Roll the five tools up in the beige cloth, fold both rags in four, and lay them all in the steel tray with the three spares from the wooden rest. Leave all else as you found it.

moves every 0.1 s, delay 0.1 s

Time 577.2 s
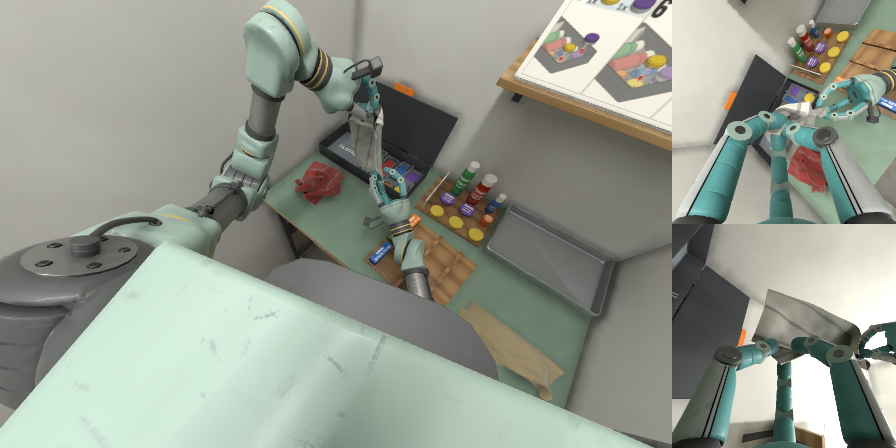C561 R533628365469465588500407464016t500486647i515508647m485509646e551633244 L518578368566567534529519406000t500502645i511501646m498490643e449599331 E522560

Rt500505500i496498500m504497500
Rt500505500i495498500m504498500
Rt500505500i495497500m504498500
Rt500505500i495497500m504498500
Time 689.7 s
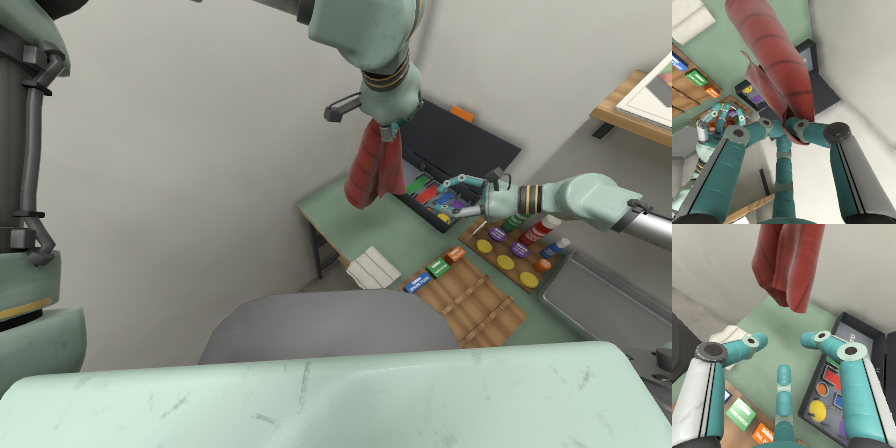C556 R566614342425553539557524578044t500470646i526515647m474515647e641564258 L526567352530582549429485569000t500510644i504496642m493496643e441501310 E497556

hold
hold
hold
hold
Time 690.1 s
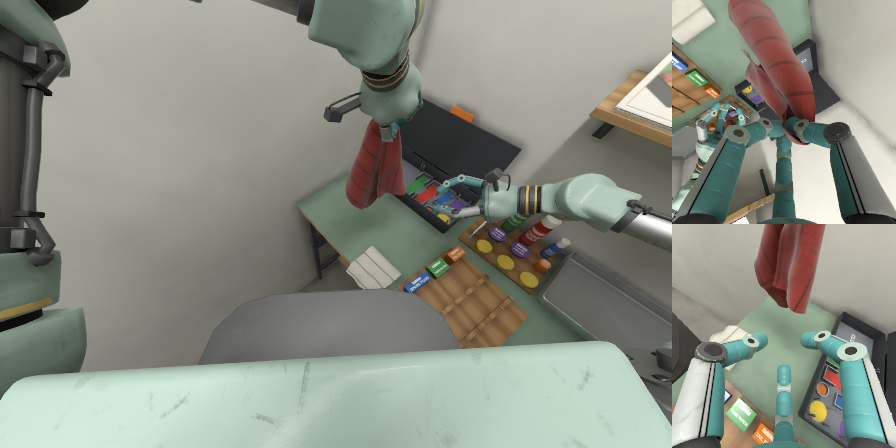C556 R565614342424553539557524578044t500470646i526515647m474515647e641564258 L526567352530582549429485569000t500510644i504496642m493496643e441501310 E497556

hold
hold
hold
hold
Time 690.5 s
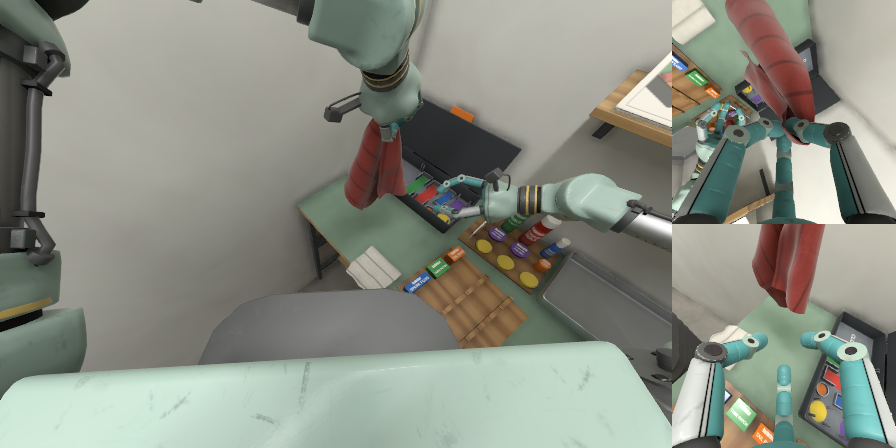C556 R565614342424553539557524578044t500470646i526515647m474515647e641564258 L526567352530582549429485569000t500510644i504496642m493496643e441501310 E497556

hold
hold
hold
hold
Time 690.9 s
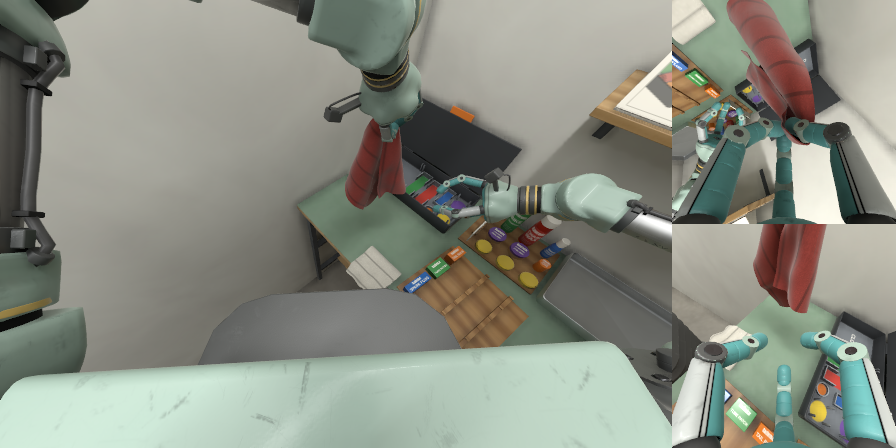C556 R565614342425553539557524578044t500470646i526515647m474515647e641564258 L526567352530582549429485569000t500510644i504496642m493496643e441501310 E497556

hold
hold
hold
hold
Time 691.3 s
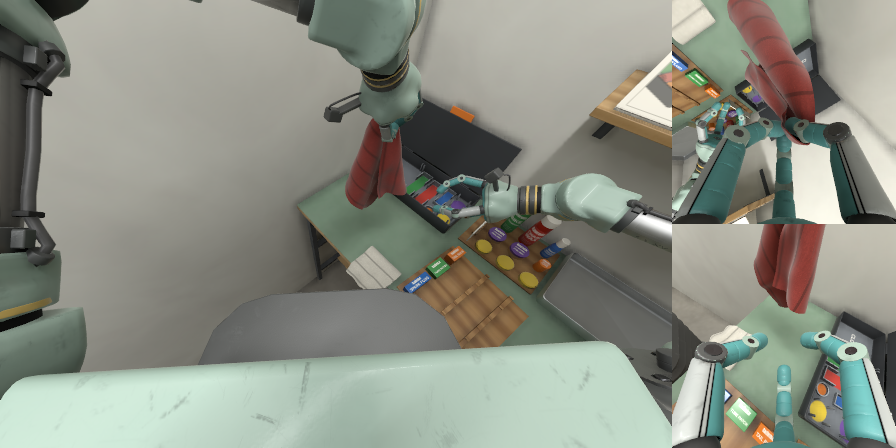C556 R565614342425553539557524578044t500470646i526515647m474515647e641564258 L526567352530582549429485569000t500510644i504496642m493496643e441501310 E497556

hold
hold
hold
hold
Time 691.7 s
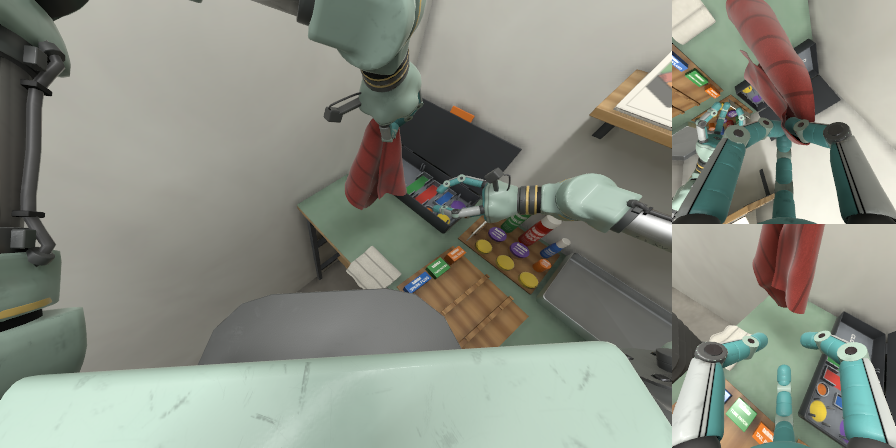C556 R565614342424553539557524578044t500470646i526515647m474515647e641564258 L526567352530582549429485569000t500510644i504496642m493496643e441501310 E497556

hold
hold
hold
R499500497502500501500t500499500m499500499 L498498498501506501500
R499502496504501502500 L498498497503512503500
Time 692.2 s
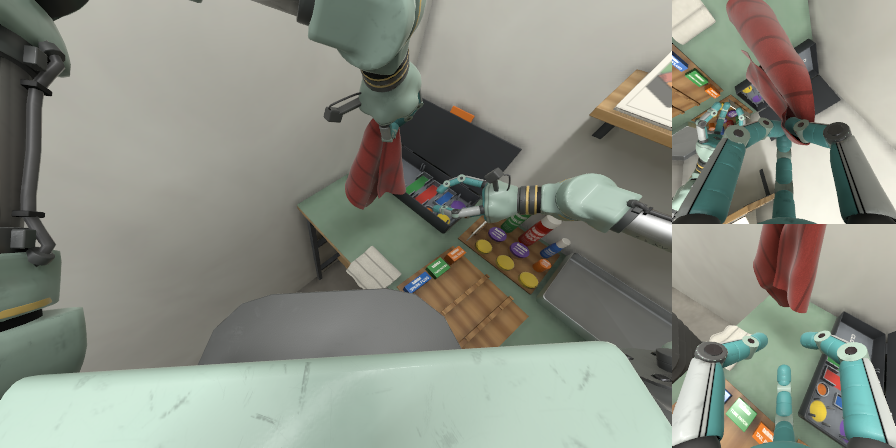C556 R565614342424553539557524578044t500470646i526515647m474515647e641564258 L526567352530582549429485569000t500510644i504496642m493496643e441501310 E497556

R499503496505501503500i501501500 L497498497504518505500
R499504496506502503500 L497499497504520506500
R499504496506502503500 L497498497504520506500
R499504496507502503500 L497499497504520506500
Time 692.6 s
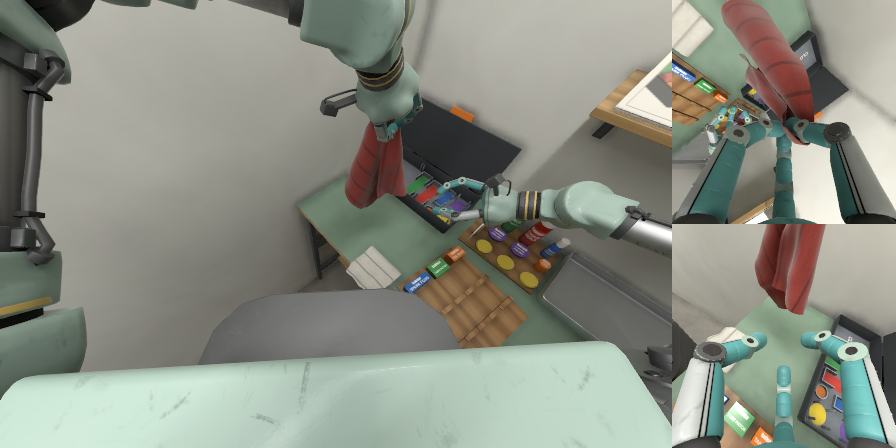C556 R565615341423549542557522579045t500469647i527515647m473515646e641564257 L526567352534582546442480579000t500510644i504496642m493496643e438504311 E497556

R500504496507502503500 L497498497504520505500
R500504495506502503500 L497498497504520505500
R499504496506502503500 L497498497504520506500
R499504496506502503500 L498498497504520506500
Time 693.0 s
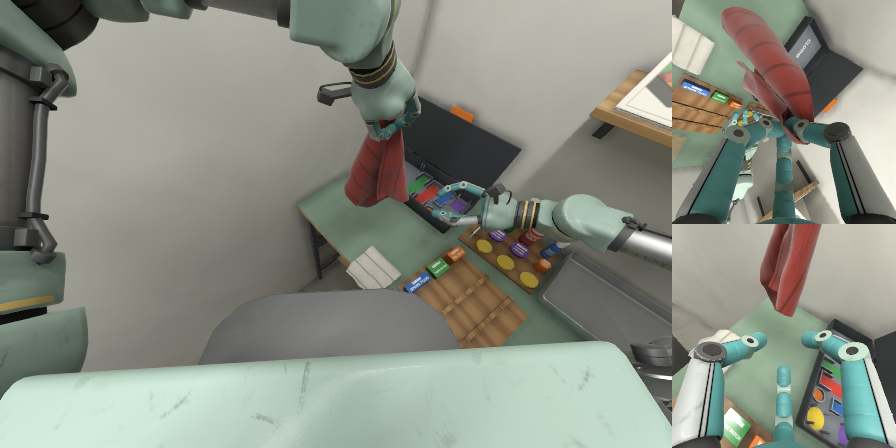C556 R565617340423542547558518579045t500469647i527516647m473515646e642565254 L526567351539582541466472590000t500510644i504496642m493496643e433509314 E497556

R499504496507502503500 L498498497504520506500i478515480
R500504495507502503500e498518490 L498498497504521506500
R500504495507502503500e497521489 L498499497504521506500
R500505495506502503500e497522487 L497498497504520505500
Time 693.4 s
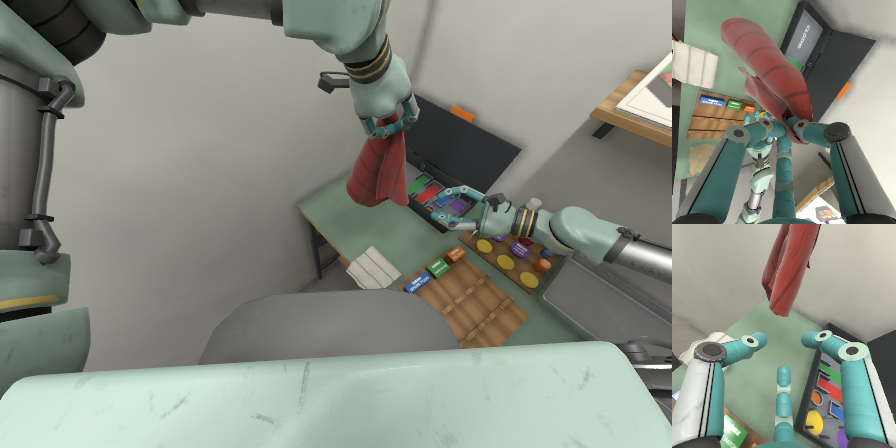C556 R565618340422537551559515579045t500469647i527516647m473515646e641568252 L526566350542584536486467593000t500510644i503496642m493496643e432512315 E497556

R500504496507502503500e496523486 L498498497504520505500
R499504496507502503500e495524486 L498498497504520505500
R499504496507502503500e493527485 L498498497504520506500
R500504495506502503500e492528485 L498498497505520506500
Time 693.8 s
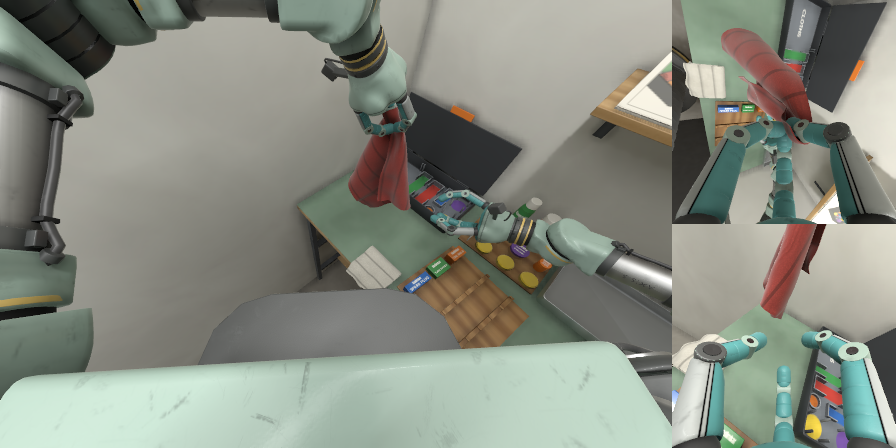C556 R566619339422530555561511579045t500469647i527516647m473515646e640574248 L525566349544585529510463592000t500510644i503496642m493496643e430516316 E497556

R500504495506502503500e491529484 L498498497505520506500
R500504495506502503500e490529484 L498499497504521506500
R499504496507502503500e488530485 L498498497504521506500
R499503496506502503500e487528486 L498498497504519506500
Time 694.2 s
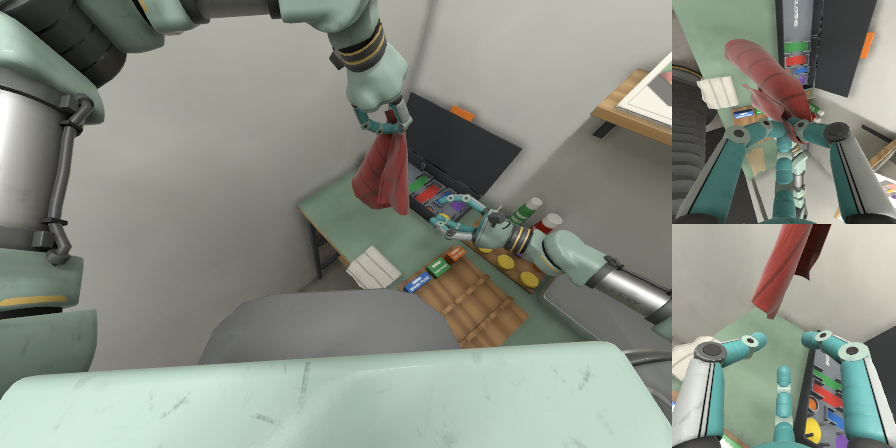C556 R566621338423523559562508578045t500469647i527516647m473515646e638583242 L525566349544587523534460585000t500510644i503496642m493496643e431519317 E497556

R499502497505501502500e490521490 L498498497503514504500
hold
hold
hold
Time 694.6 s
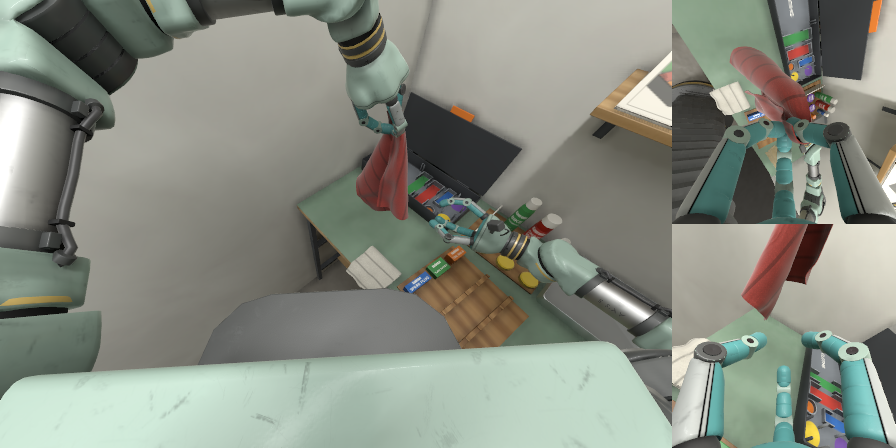C556 R568622335423518562563505577045t500469647i527516647m473515646e636590236 L527566347543588518551460576000t500510644i503496642m493496643e433521317 E497556

hold
hold
hold
hold
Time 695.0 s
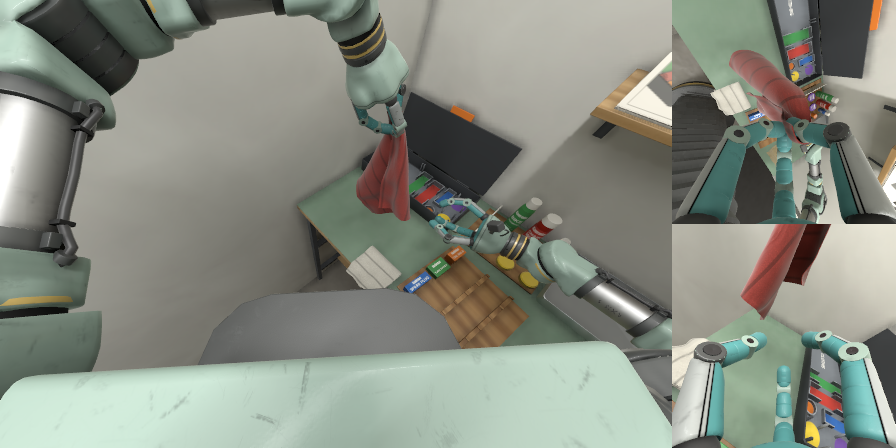C556 R568622336423517562563505577045t500469647i527516647m473515646e635591235 L527566347543588518551460576000t500510644i503496642m493496643e433521318 E497556

hold
hold
hold
hold
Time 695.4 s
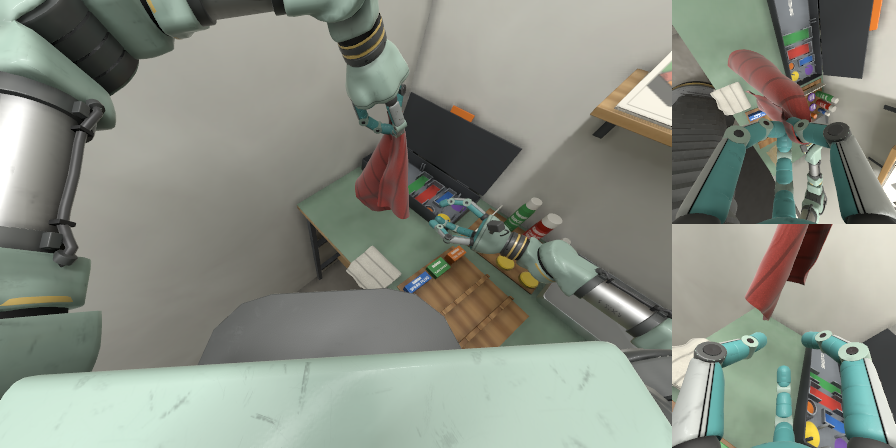C556 R568622336423517562563505577045t500469647i527516647m473515646e635591235 L527566347543588518551460576000t500510644i503496642m493496643e433521318 E497556

hold
hold
hold
hold
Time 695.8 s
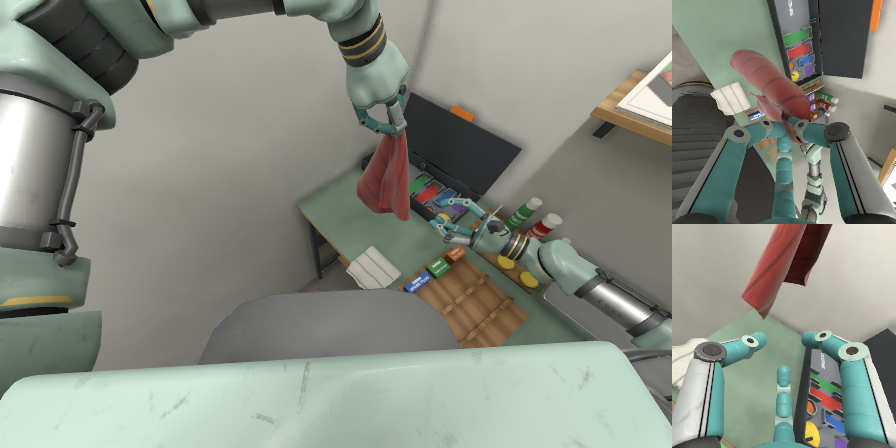C556 R568622336423517562563505577045t500469647i527516647m473515646e636591235 L527566347543588518551460576000t500510644i503496642m493496643e433521318 E497556

hold
hold
hold
hold
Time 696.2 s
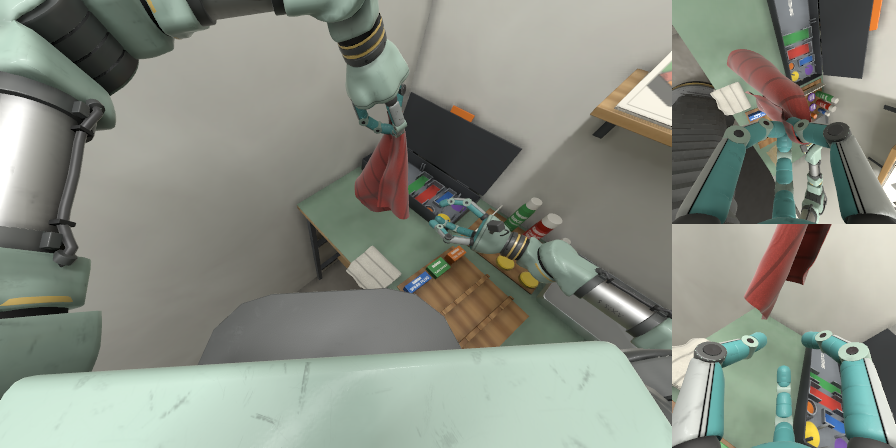C556 R568622336423517562563505577045t500469647i527516647m473515646e636591235 L527566347543588518551460576000t500510644i503496642m493496643e433521318 E497556

hold
hold
hold
R496496506502498503500
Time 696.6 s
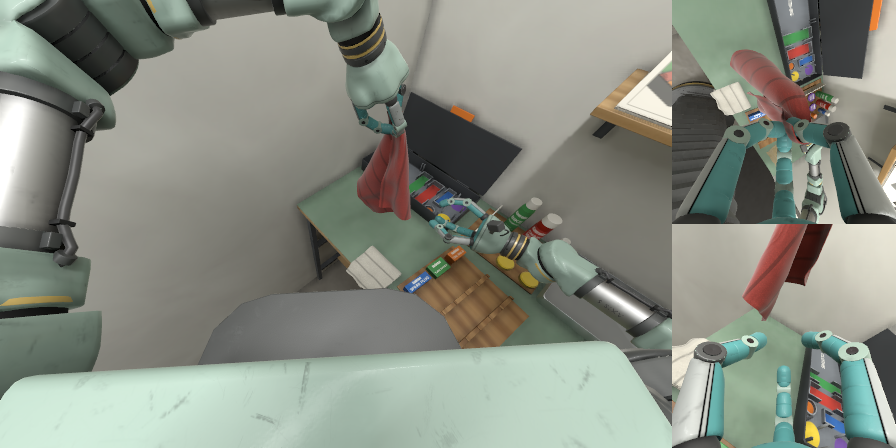C556 R568622336423517562563505577045t500469647i527516647m473515646e636591235 L527566347543588518551460576000t500510644i503496642m493496643e433521318 E497556

R493493513504495505500e486525513
R491491519506493507500e479535518
R490491521506492508500e476538521
R490491522506492508500e474536525
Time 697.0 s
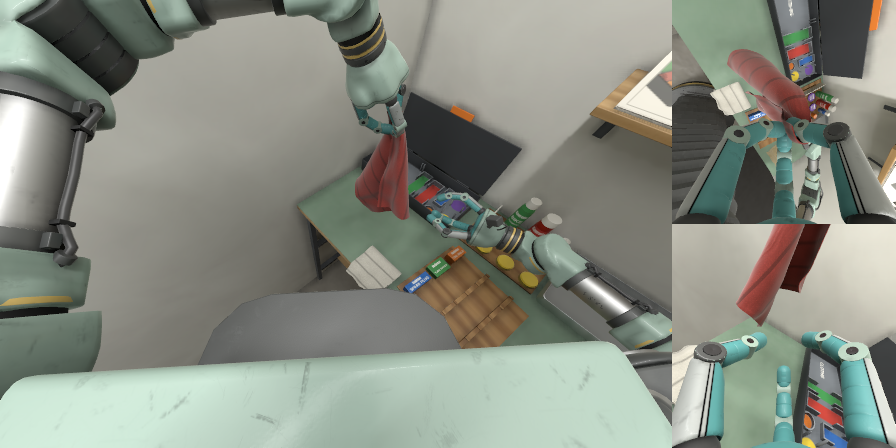C557 R563621341419509557558505581045t500469647i527516647m473515646e628600240 L525567347543588518551460576000t500510644i503496642m493496643e431521317 E497556

R490491521507492508500e472535527
R490490521507492508500e470532529
R490490521507492508500e468530532
R489490522507492508500e467527535
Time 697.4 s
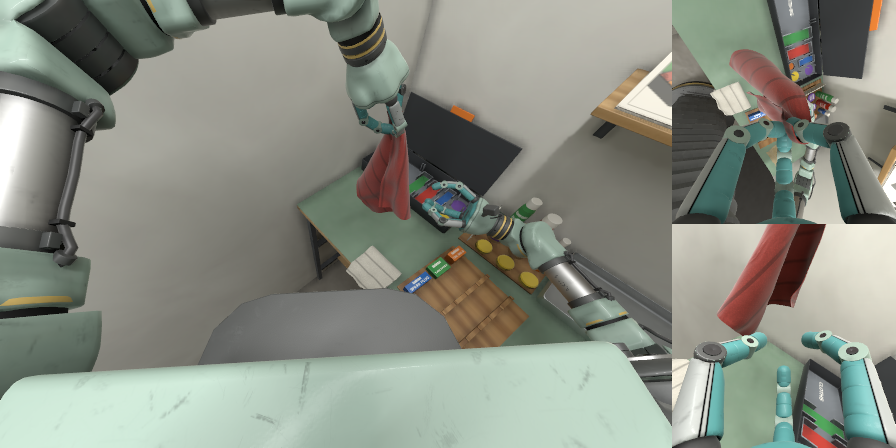C557 R561617349414498550550504586045t500469647i527516647m473515646e622608248 L525566348543588518551460576000t500510644i503496642m493496643e432521318 E497556

R489490521506493508500e468523535
R492492514504495505500e477515526
R495495507e487508515
R498497501501499501500e495503507
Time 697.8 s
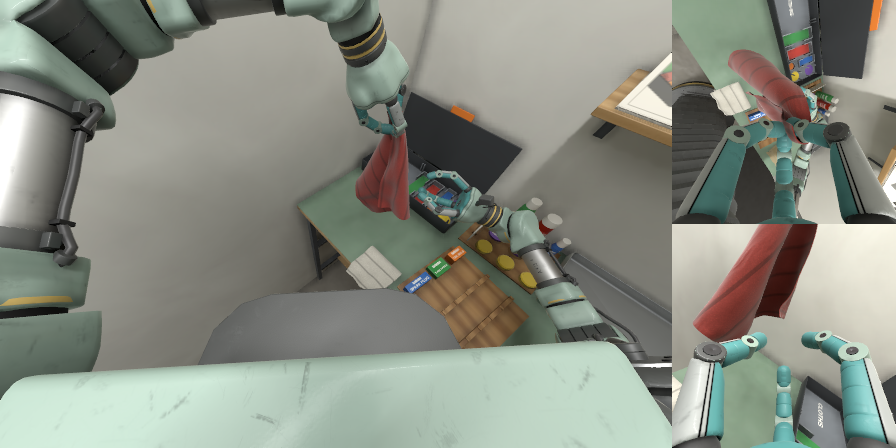C557 R558615355411488543543502590045t500469647i527516647m473515646e613616258 L525566348543588518551460576000t500510644i503496642m493496643e432521318 E497556

R499498499
hold
hold
hold
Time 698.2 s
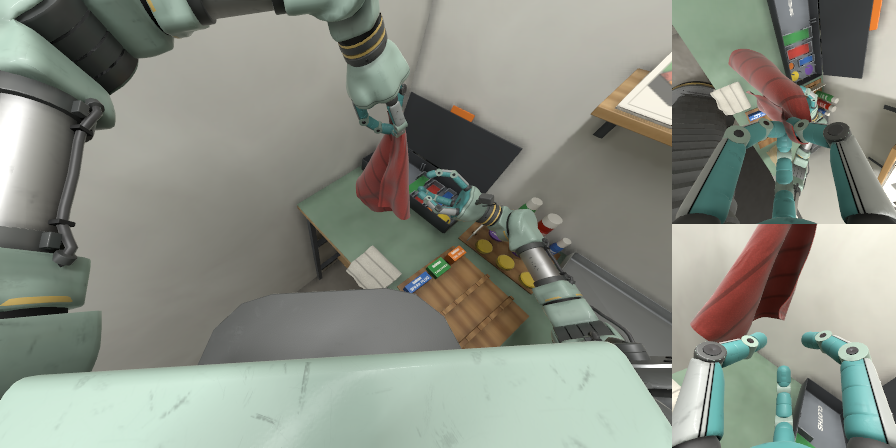C556 R560614353411488544544502590045t500469647i527516647m473515646e613616257 L527566347543588518551460576000t500510644i503496642m493496643e434520317 E497556

hold
hold
hold
hold
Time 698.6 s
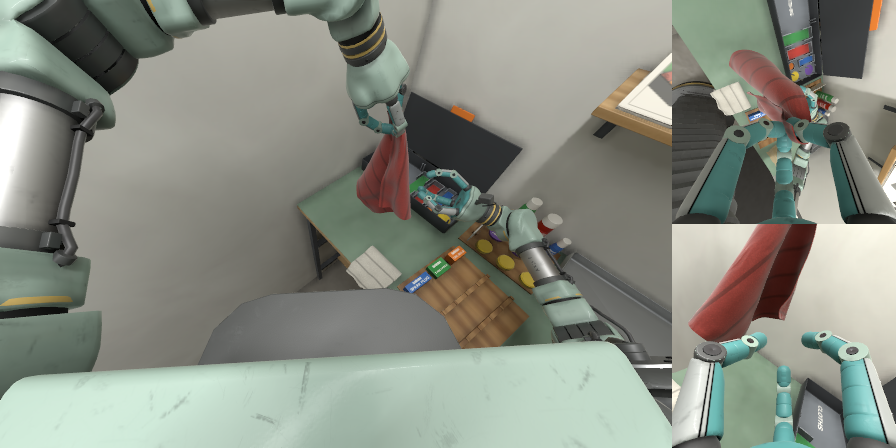C557 R558614355411488543543502590045t500469647i527516647m473515646e612616259 L525566348543588518551460576000t500510644i503496642m493496643e432520318 E497556

hold
hold
hold
hold
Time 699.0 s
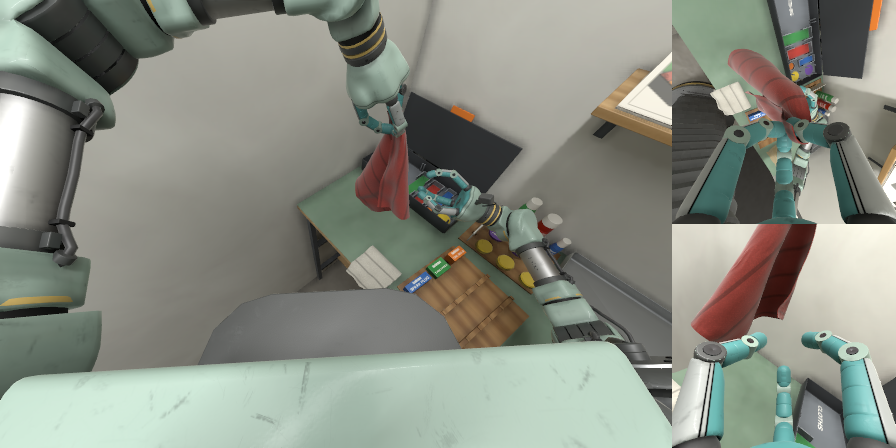C556 R560614354411488544544502590045t500469647i527516647m473515646e613616257 L527566347543588518551460576000t500510644i503496642m493496643e434520317 E497556

hold
hold
hold
hold
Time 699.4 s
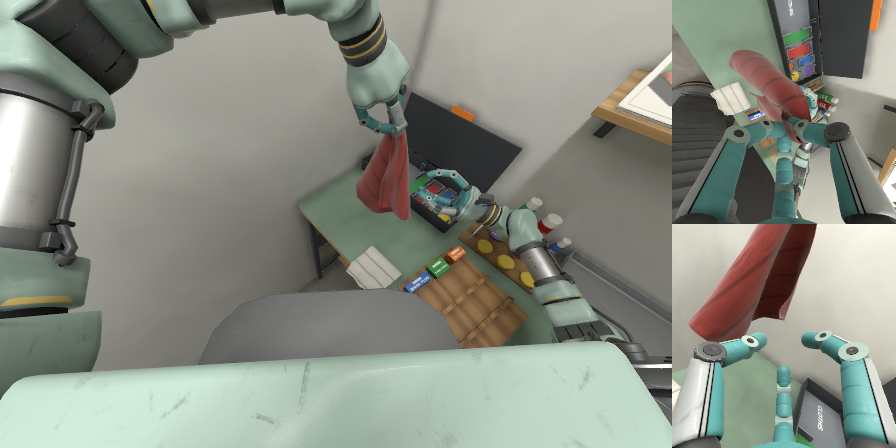C557 R558614355411488543543502590045t500469647i527516647m473515646e612616259 L525566348543588518551460576000t500510644i503496642m493496643e432520318 E497556

R497498498494499504500t500499500m499501500e495503502
R494497498489498508500e492506502
R491496498484498511500e488509502
R490496498483497512500e487510502
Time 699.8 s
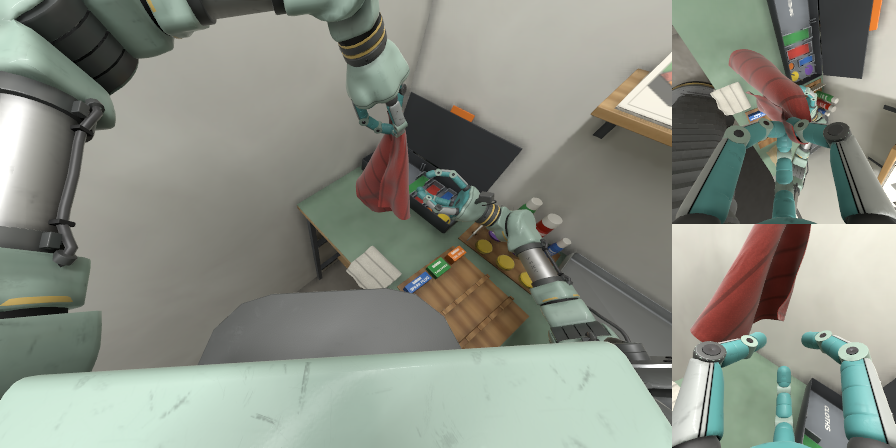C557 R557614355411486543541514590047t500469647i527516647m473516646e610618259 L525566348543588518551460576000t500510644i503496642m493496643e432521318 E497556

R491495498482497513500e487510501
R491495498482497513500e487510501
R491495498482497513500e487510500
R490495498482497513500e486510500
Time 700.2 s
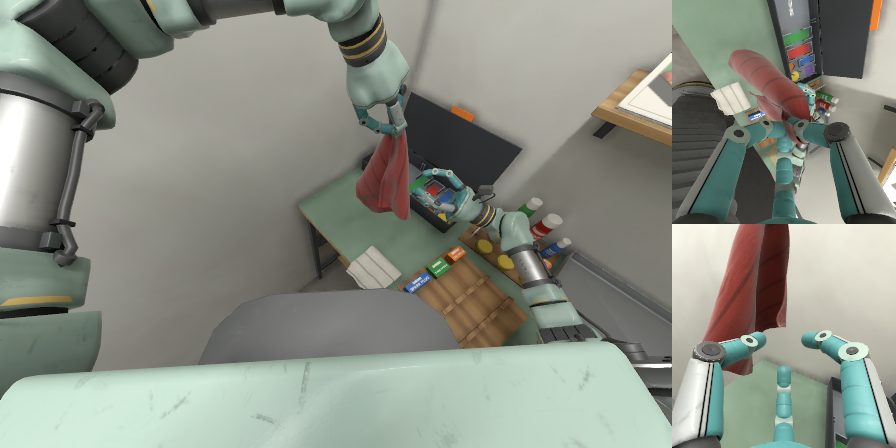C556 R556613353412482544536535587047t500468647i527516647m472516646e608620257 L527566347543588518551460576000t500510644i503496642m493496643e434521317 E497556

R491495498482497513500e486509499
R490496498482497512500e486509499
R491496498482497512500e486509499
R490495498482497513500e486510498
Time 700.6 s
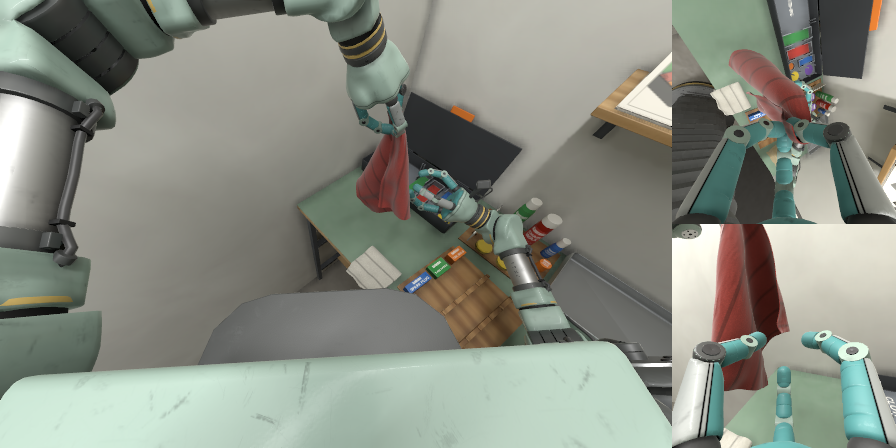C556 R554612353413479545527556578047t500468647i527516647m472516646e604624256 L527566347543588518551460576000t500510644i503496642m493496643e434521317 E497556

R491495497482497513500e485510498
R491495497482497513500e486509498
R491495497482497512500e490506497
R489495498483497512500e495503498
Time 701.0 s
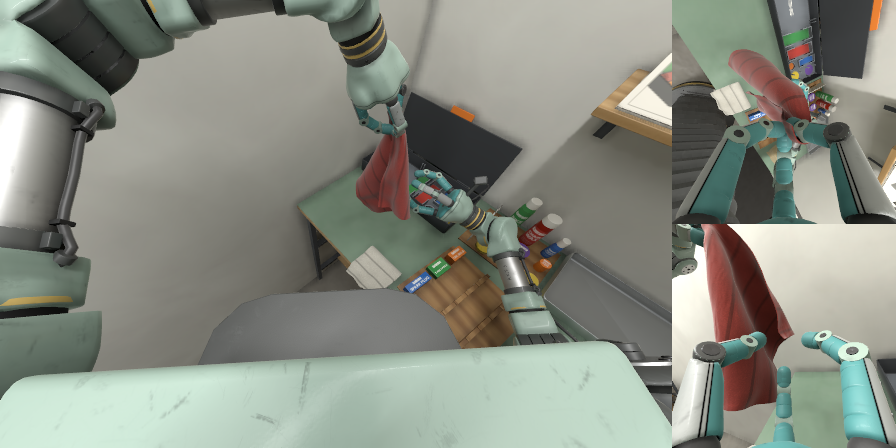C556 R551611353415476547514574565047t500468647i527516647m472516646e600627254 L527566347543588518551460576000t500510644i503496642m493496643e434521317 E497556

R486494503487498509500e496502503
R481493507493499505500
R478492510
R477491511
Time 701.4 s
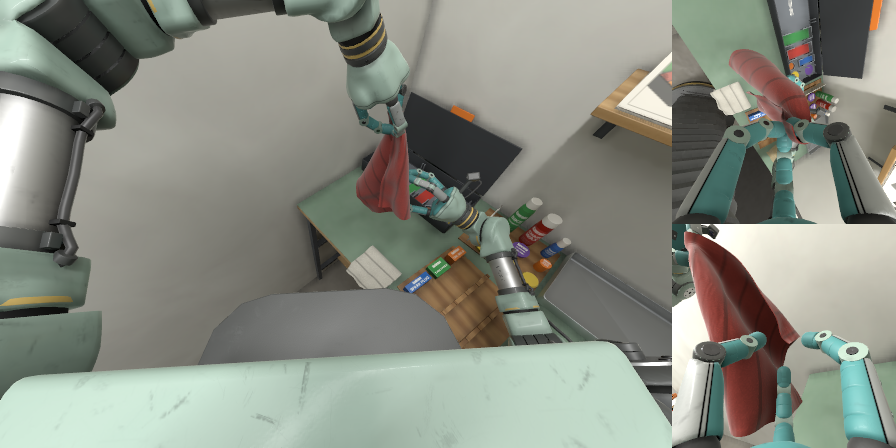C556 R546609355416474548505584554047t500468647i527516647m472516646e597628255 L527566347543588518551460576000t500510644i503496642m493496643e434521317 E497556

R479492511
R482492509
R488495505
hold
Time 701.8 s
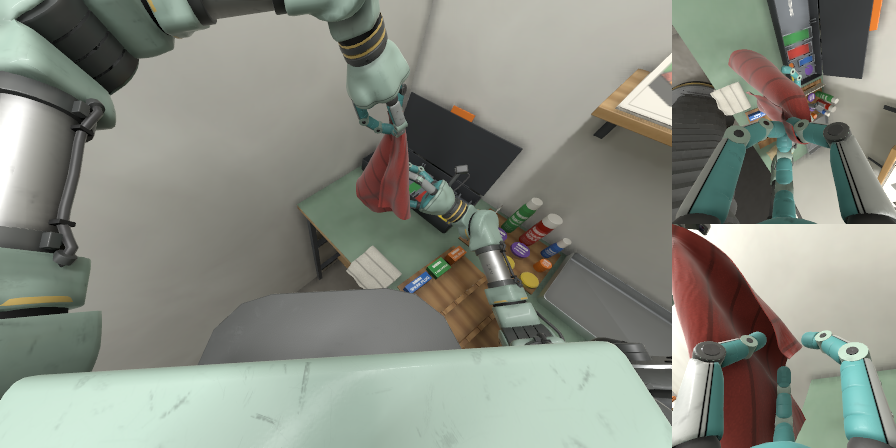C556 R540607358416474548505584554047t500468647i527516647m472516646e595628258 L527566347543588518551460576000t500510644i503496642m493496643e434520317 E497556

hold
R498498499
hold
hold
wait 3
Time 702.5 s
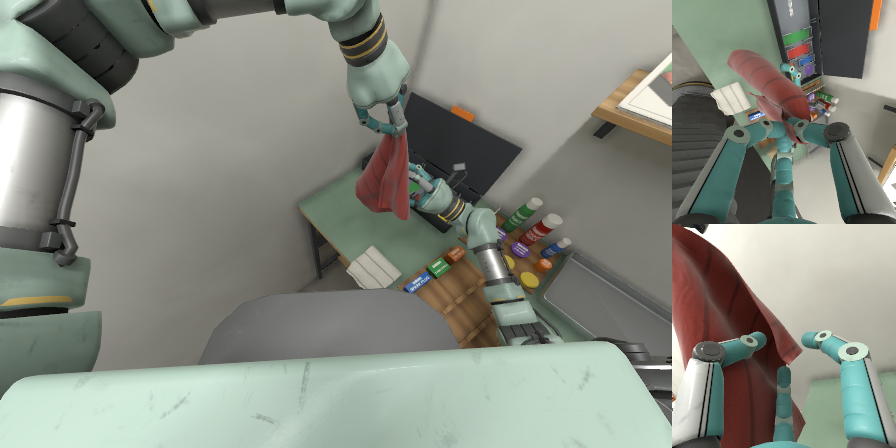C556 R539607358416474548505584554047t500468647i527516647m472516646e594628259 L527566347543588518551460576000t500510644i503496642m493496643e434520317 E497556

hold
R499499499
Rt500505500i495497499m504498500
hold
Rt500505500
Rt500505500i496497500m504498500
Rt500505500i496498500m503498500
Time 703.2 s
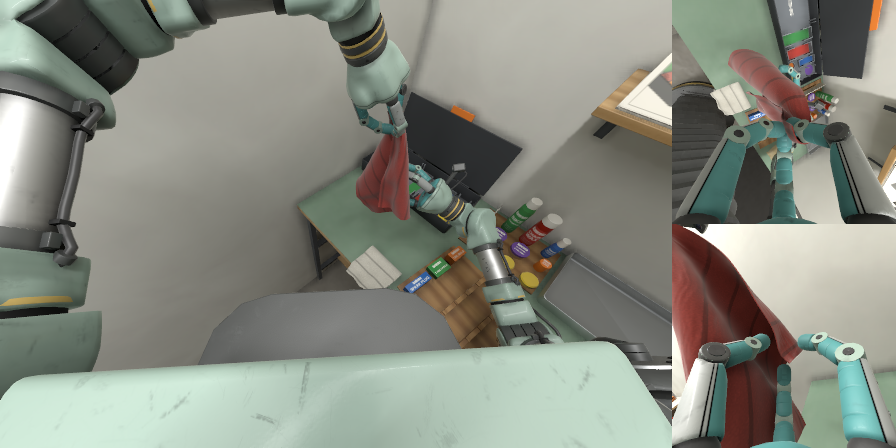C556 R539607358416474548505584554036t500474647i522513646m476514646e594628259 L527566347543588518551460576000t500510644i503496642m493496643e434520317 E497556

Rt500505500i496498500m503498500
Rt500505500i496498500m503498500
Rt500505500i496498500m503498500
Rt500505500i496498500m503498500
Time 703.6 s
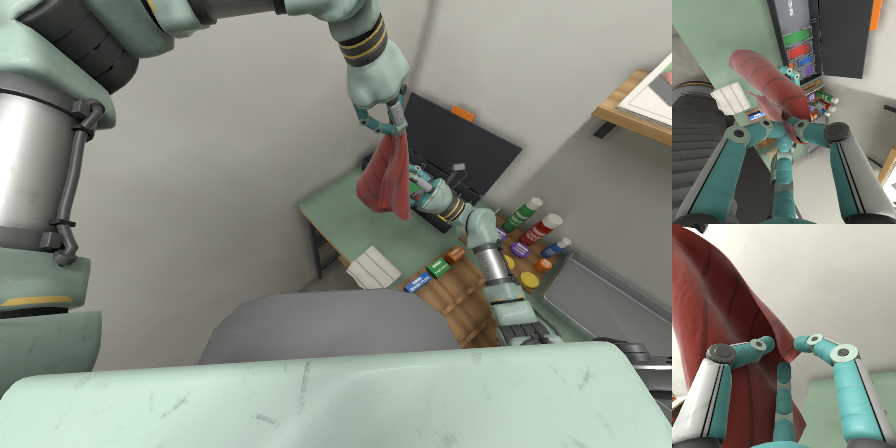C556 R539607358416474548505584554027t500480647i518511646m479512646e594628260 L527566347543588518551460576000t500510644i503496642m493496643e434520317 E497556

Rt500505500i496498500m504498500
Rt500505500i496497500m504498500
Rt500505500i496497500m504498500
Rt500505500i496497500m504498500
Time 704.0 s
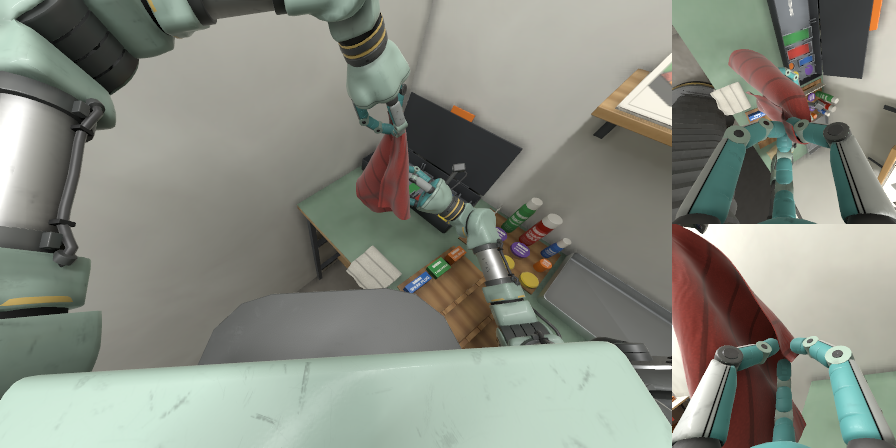C556 R539607358416474548505584554017t500486647i514508647m483510646e594628259 L527566347543588518551460576000t500510644i503496642m493496643e434520317 E497556

Rt500505500i496498500m504498500
Rt500505500i496498500m504498500
Rt500505500i496498500m504498500
Rt500505500i496497500m504497500
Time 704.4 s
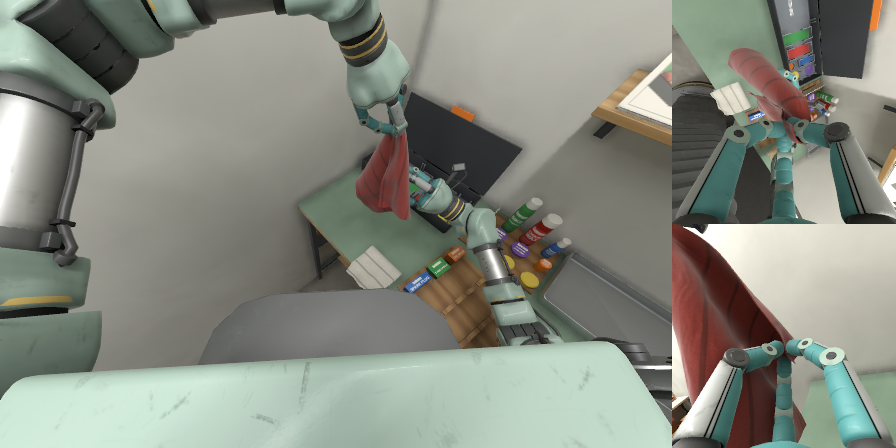C556 R539607358416474548505584554006t500492647i509506647m488507646e594628259 L527566347543588518551460576000t500510644i503496642m493496643e434520317 E497556

Rt500505500i495497500m504497500
Rt500507499i494496499m504497500
Ri493495499m504498500
Rt500505498i498497498m505497500
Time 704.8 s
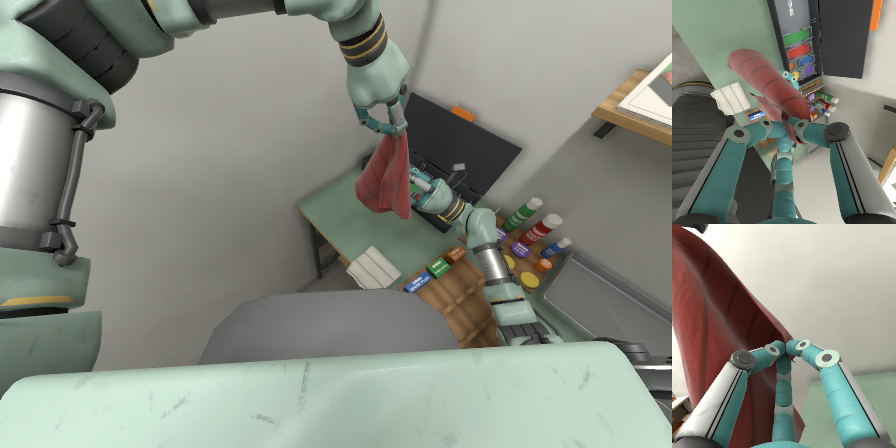C556 R539607358416474548505584554001t500494649i508506649m492505647e594628259 L527566347543588518551460576000t500510644i503496642m493496643e434520317 E497556

Rt500504498m505497500
Ri498497497m506497499
Rm507496499
Rt500514493i483489490m514492491
Rt500524485i471482478m526485478
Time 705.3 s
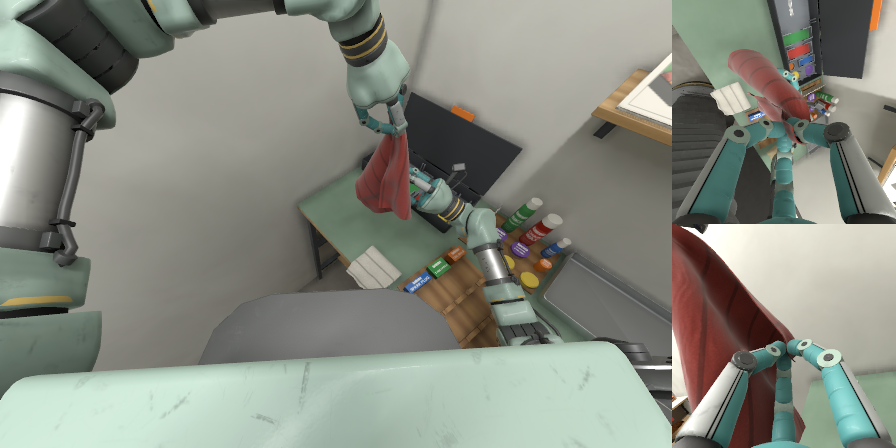C556 R539607358416474548505584554000t500494649i510507649m494503649e594628259 L527566347543588518551460576000t500510644i503496642m493496643e434520317 E497556

Rt500532477i463477466m534480465
hold
Rt500530478i465477467m534480467
Ri468477469
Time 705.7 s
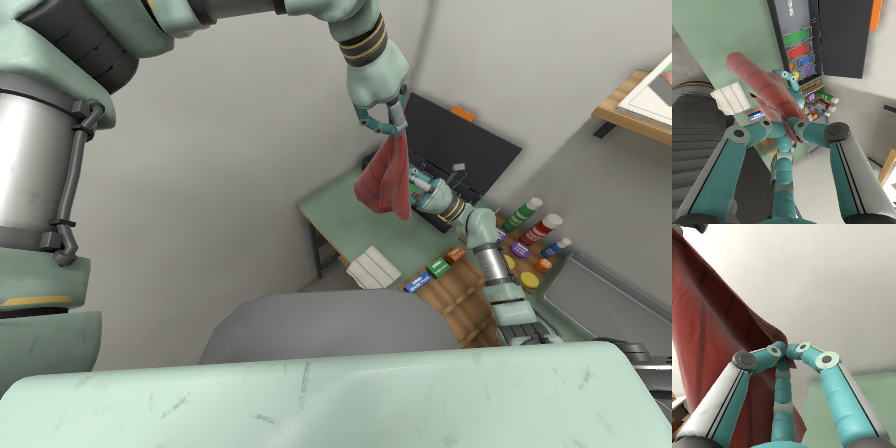C556 R539607358416474548505584554000t500495648i502508646m493502648e594628260 L527566347543588518551460576000t500510644i503496642m493496643e434520317 E497556

Ri473476472
Ri478478475
hold
hold
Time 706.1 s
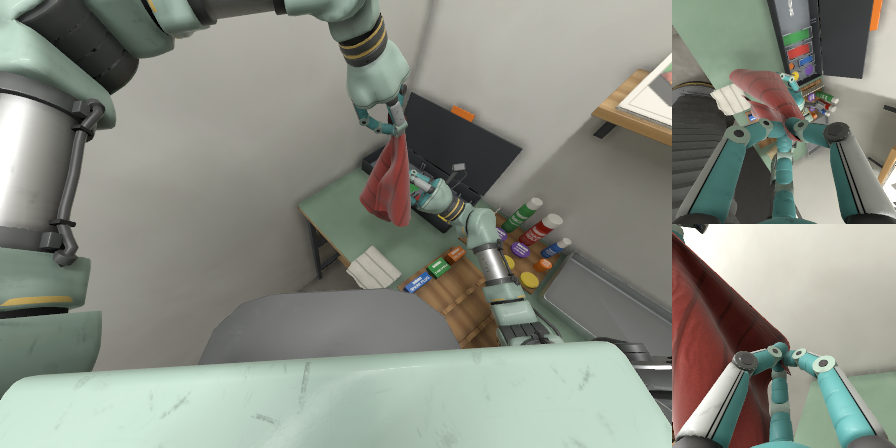C556 R539607358416474548505584554000t500497647i496507643m490498648e594628259 L527566347543588518551460576000t500510644i503496642m493496643e434520317 E497556

hold
hold
hold
hold
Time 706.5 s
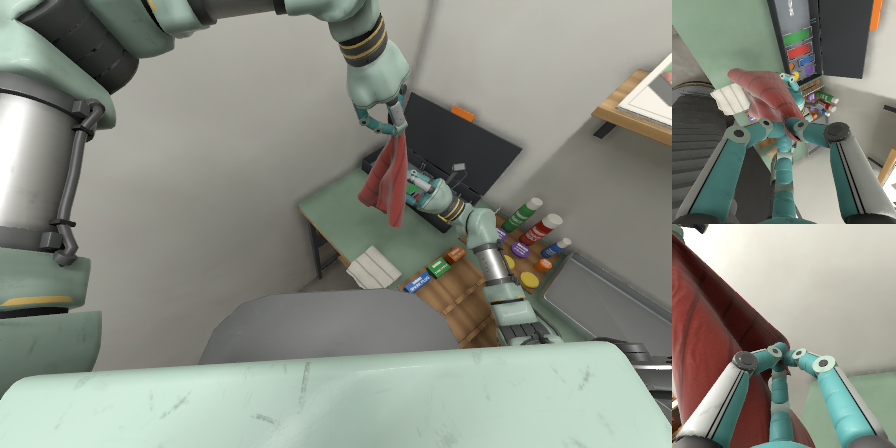C556 R539607358416474548505584554000t500497647i496507643m490498648e594628259 L527566347543588518551460576000t500510644i503496642m493496643e434520317 E497556

hold
hold
hold
hold
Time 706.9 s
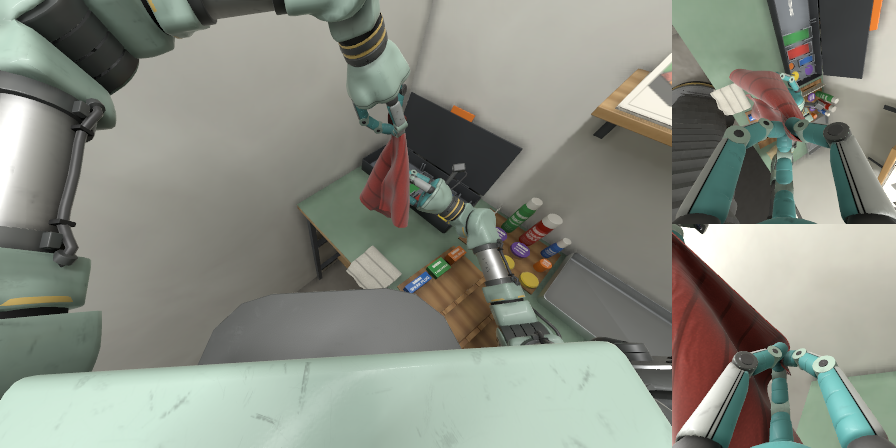C556 R539607358416474548505584554000t500497647i496507643m490498648e594628259 L527566347543588518551460576000t500510644i503496642m493496643e434520317 E497556

hold
hold
hold
hold
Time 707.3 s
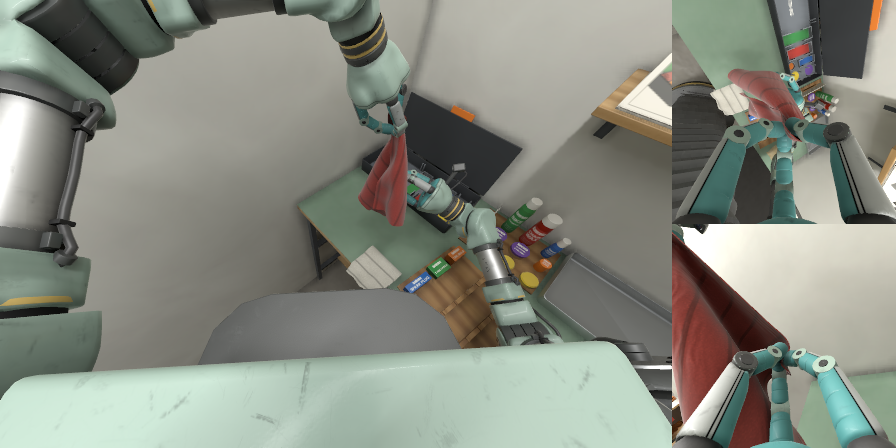C556 R539607358416474548505584554000t500497647i496507643m490498648e594628259 L527566347543588518551460576000t500510644i503496642m493496643e434520317 E497556

hold
hold
hold
hold
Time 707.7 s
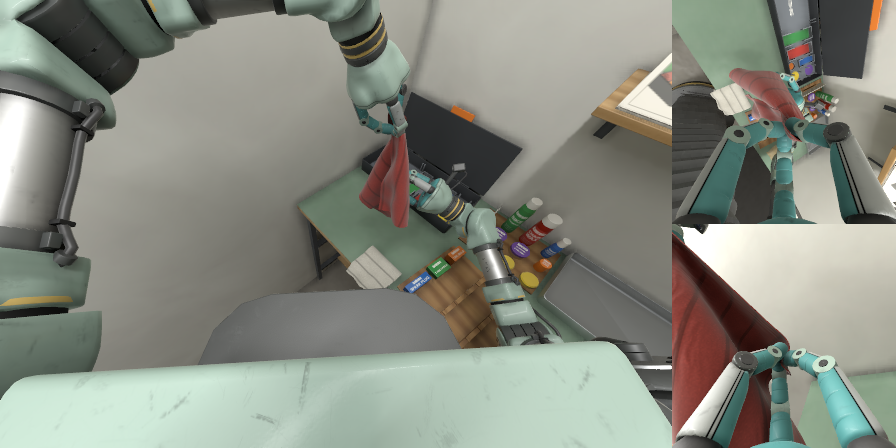C556 R539607358416474548505584554000t500497647i496507643m490498648e594628259 L527566347543588518551460576000t500510644i503496642m493496643e434520317 E497556

hold
hold
hold
hold
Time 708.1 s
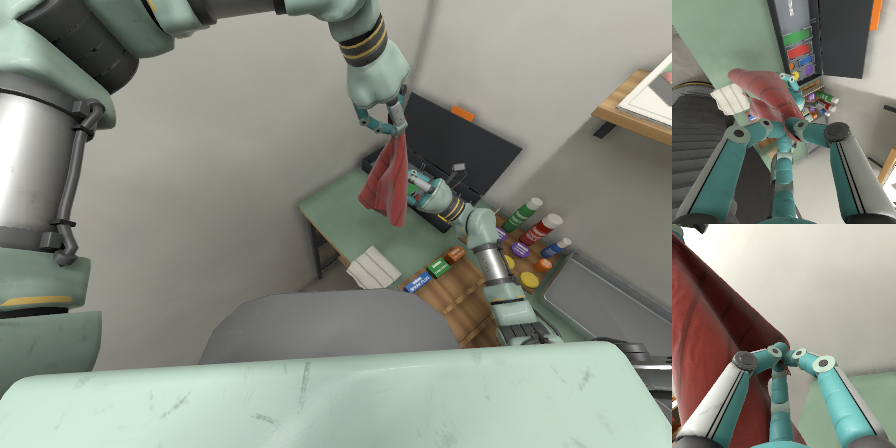C556 R539607358416474548505584554000t500497647i496507643m490498648e594628259 L527566347543588518551460576000t500510644i503496642m493496643e434520317 E497556

hold
hold
hold
hold
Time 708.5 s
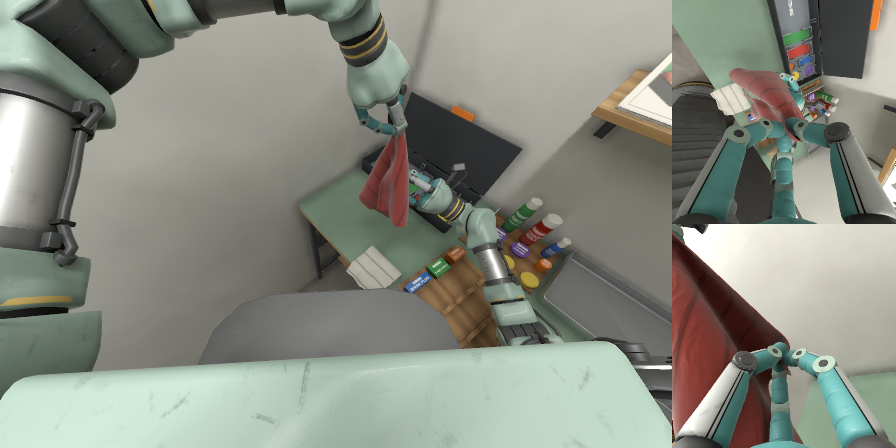C556 R539607358416474548505584554000t500497647i496507643m490498648e594628259 L527566347543588518551460576000t500510644i503496642m493496643e434520317 E497556

hold
hold
hold
hold
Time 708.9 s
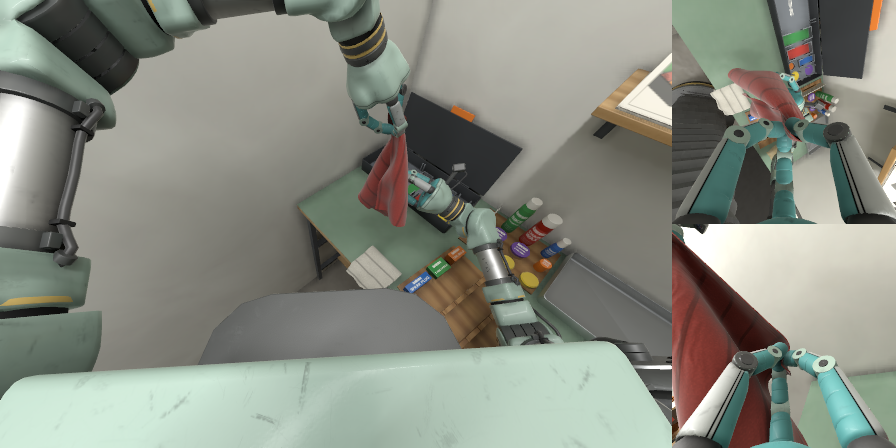C556 R539607358416474548505584554000t500497647i496507643m490498648e594628259 L527566347543588518551460576000t500510644i503496642m493496643e434520317 E497556

hold
hold
hold
hold
hold
